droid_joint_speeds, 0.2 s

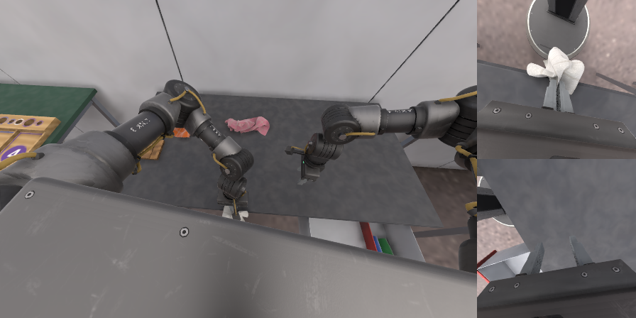R joints 88 25 -113 115 -69 -12 88, 427 -177 931, 0 0 -100, 100 0 0, 51. L joints 74 3 -123 117 -61 -22 29, 265 67 839, -14 -3 -99, -14 99 -1, 4. Torso joints 845. Base. Head 12 60. Camera 115 14 1524, 49 10 -87, 21 -98 0

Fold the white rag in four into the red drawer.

[0.00, 0.00, 0.00, 0.00, 0.00, 0.00, 0.00, 0.54, 0.00, 0.00, 0.00, 0.00, 0.00, 0.00, 0.00, 1.00, 0.000, 0.000, 0.000, 0.00, 0.00, 0.00]
